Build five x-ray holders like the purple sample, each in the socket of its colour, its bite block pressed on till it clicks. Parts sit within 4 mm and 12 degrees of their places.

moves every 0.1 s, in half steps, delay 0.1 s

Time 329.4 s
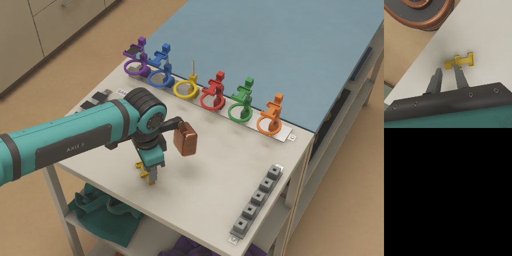C548 R474765446500600499459500591029

R499530498
R500528500
R497520499
R497508499502500499500
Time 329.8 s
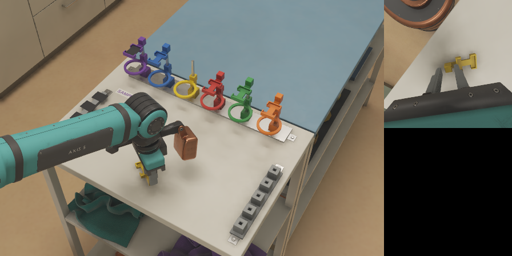C548 R474770446500600499459501591029

hold
R499498498502500499471
R500498500500500500500
hold
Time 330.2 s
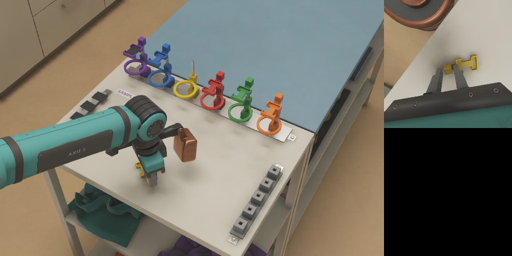C548 R474771446500600500459500591016

hold
hold
hold
R500484504
R503468514500494500500
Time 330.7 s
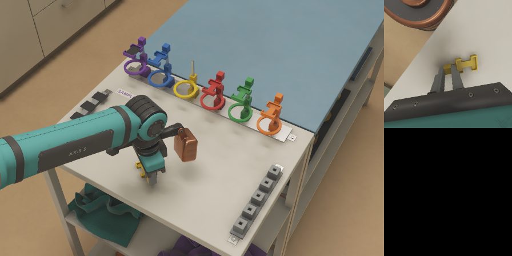C548 R474771446500600500459500591016

R514446543500470500500
R524432571500440500500
R534426602500414500500
R539426620500402500500
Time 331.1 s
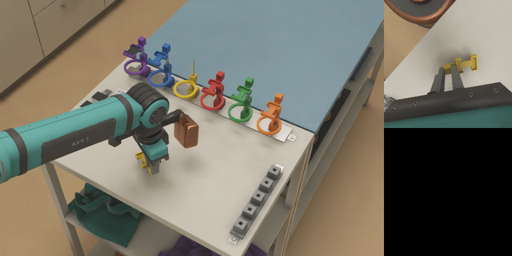C548 R476764452500600500445500584016

R544430628501396502500
R545430630501394502500
R545430630503392501500
R543430631502392499500
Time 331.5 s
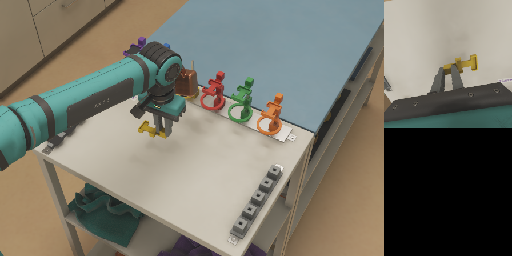C548 R485750477500600499404500529016

R543430631502392499500
R543432631500392500500
R545432630501392502500
R544434628501394502500
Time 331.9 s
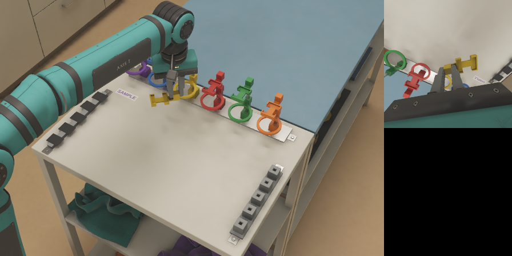C548 R491739497501600500404500472016

R542438620501402502500
R538448609500416500500
R528468582502442499500
R519486556502470499500
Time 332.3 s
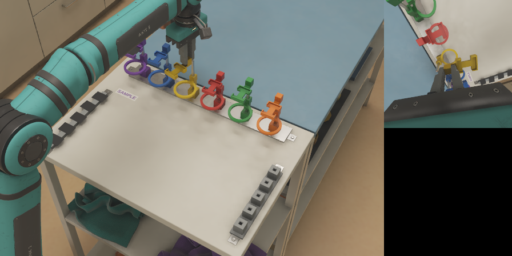C548 R499729519500600500437499423016

R511498524
R504498507500498500500
R502498499
hold
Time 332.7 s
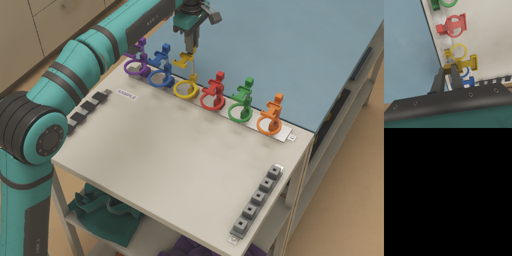C548 R501728527500600500448500415016

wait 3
R500496496
hold
hold
R500514496
R501530493
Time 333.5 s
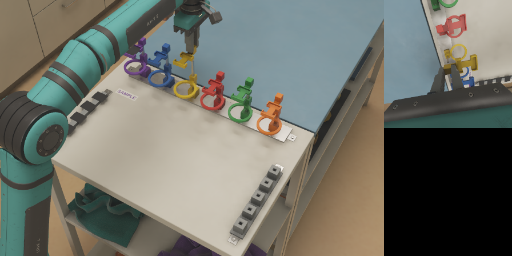C548 R501727526500600500448500415016

R501544493
R502544495
R501540497
R499536498
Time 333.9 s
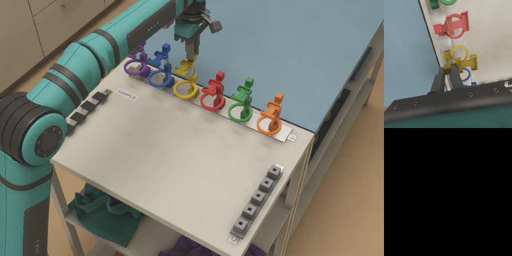C548 R502735526500600500448500415016

R499536498
R499530498
R501532497
R501538497
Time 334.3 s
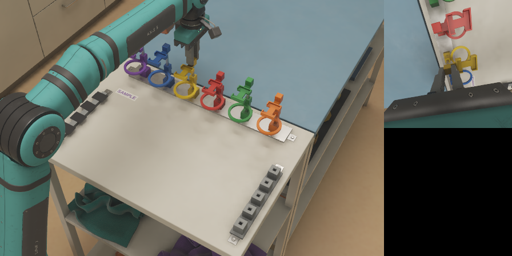C548 R502738526501600501448501415016

R502538499
hold
hold
hold
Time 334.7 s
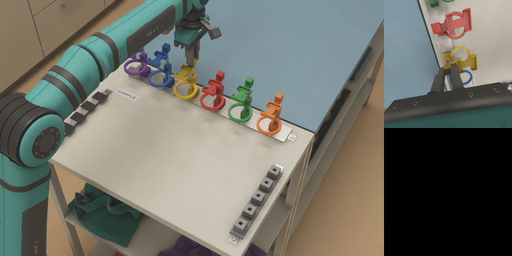C548 R502738526501600501448501415016

R500526500
R500516500
R500506500
R499498498498500501510
R498496496500500500509
